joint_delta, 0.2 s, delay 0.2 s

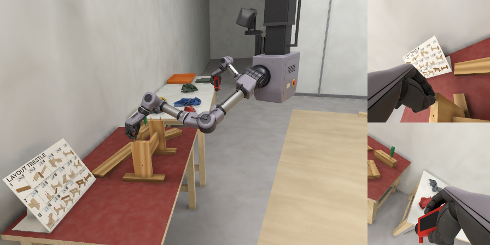R joints 51 19 81 27 -97 -14, 660 -380 332, 0 0 -100, 97 26 0, 31, tips -7 19 121, 22 61 123, 5 70 125, -13 77 122, -32 65 109. L joints 25 50 80 15 -85 47, 497 699 268, -2 8 -100, -51 -86 -6, 0, tips 15 -39 124, 21 -50 124, 5 -54 125, -12 -42 56, -28 -40 50. Torso joints 488. Base. Camera -546 1500 801, 61 -72 -34, -77 -63 -6

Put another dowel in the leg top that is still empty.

R501500499499500499485t518548484i498478489m500483493r503491498l507501500 L501498497498502499503t500502500i500498500m500498500r500500500l500500500 B500500500
